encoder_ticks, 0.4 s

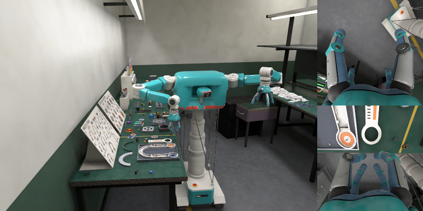R joints 67 67 -69 116 -96 83 108, 407 -270 900, -1 -1 -100, -71 71 0, 28, tips 0 -21 123, 20 0 123, 0 20 123, -20 0 123. L joints 64 81 -39 114 -78 106 -40, 394 359 1072, 0 0 -100, 0 -100 0, 126, tips 0 73 123, 73 0 123, 0 -73 123, -73 0 123. Torso joints 440. Base. Camera 1802 -445 1516, -95 5 -30, 6 100 -2
2808,2805,1258,3370,959,2995,3281,28,0,-21,123,20,0,123,0,20,123,-20,0,123,2782,2967,1605,3343,1161,3256,1595,126,0,73,123,73,0,123,0,-73,123,-73,0,123,440,0,0,2048

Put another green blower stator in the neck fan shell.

2808,2800,1257,3361,959,2995,3277,28,0,-21,123,21,0,123,0,21,123,-20,0,123,2783,2961,1602,3336,1157,3257,1592,126,0,73,123,73,0,123,0,-73,123,-73,0,123,440,-97,1,2041
